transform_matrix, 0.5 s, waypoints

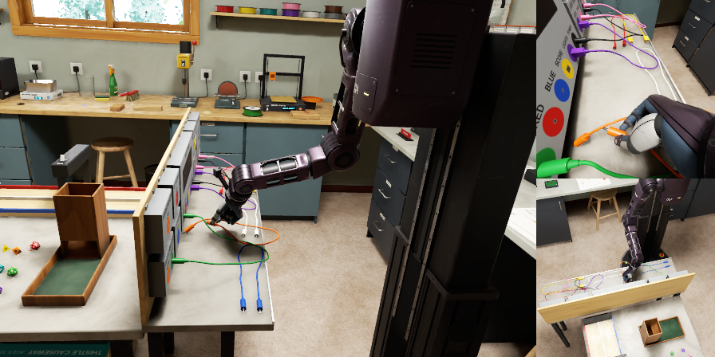R 400 -337 44, 66 6 -75, -44 -78 -44, 1, tips 12 29 105, 13 49 105, 6 37 56, -8 34 50, -18 33 46. Base. Camera 359 705 611, -10 -92 -38, -100 8 6
matrix: 0.616 -0.438 0.655 0.400 -0.619 -0.783 0.058 -0.337 0.488 -0.441 -0.753 0.044; gripper: 0.001; thumb: 0.012 0.029 0.105; index: 0.013 0.049 0.105; middle: 0.006 0.037 0.056; ring: -0.008 0.034 0.050; little: -0.018 0.033 0.046
base: 0.000 0.000 0.000

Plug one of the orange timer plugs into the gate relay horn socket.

matrix: 0.758 -0.177 0.627 0.387 -0.424 -0.865 0.268 -0.344 0.495 -0.469 -0.731 0.095; gripper: 0.000; thumb: 0.013 0.038 0.102; index: 0.015 0.041 0.104; middle: 0.006 0.038 0.054; ring: -0.008 0.035 0.048; little: -0.018 0.035 0.044
